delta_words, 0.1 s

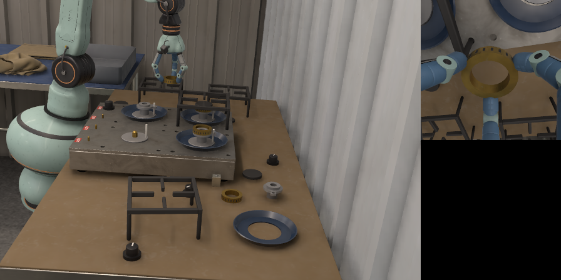R -103 461 1706, 3 100 0, -76 3 65, 51, tips 0 -35 146, 28 16 146, -29 16 146. Base. Camera 659, 3 37 93, 100 -7 0

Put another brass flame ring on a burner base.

R up 1 close 15t500511497i483491494m518492494 B499497500
